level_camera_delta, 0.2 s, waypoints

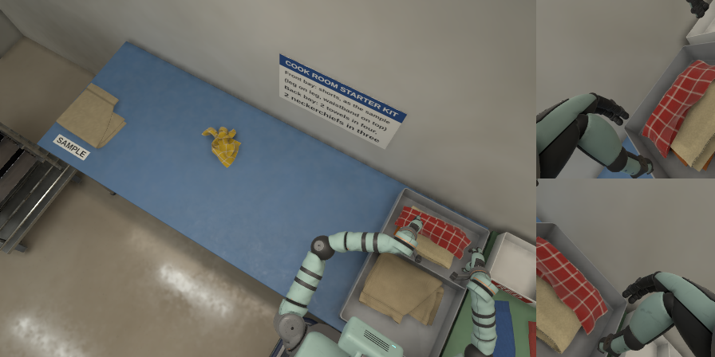R 712 1476 205, 7 99 12, 48 -14 87, 62, tips 13 2 105, 18 76 105, 3 77 105. L 515 1475 324, 7 99 12, -65 14 -74, 62, tips 13 -2 104, 18 -77 106, 3 -77 106. Base. Camera 1707, -2 94 34, 100 2 0

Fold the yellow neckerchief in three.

R496499501500500500499t500499500i500500500m500500500 L497500501500500500499t500500500i500500500m500500500 B497521501
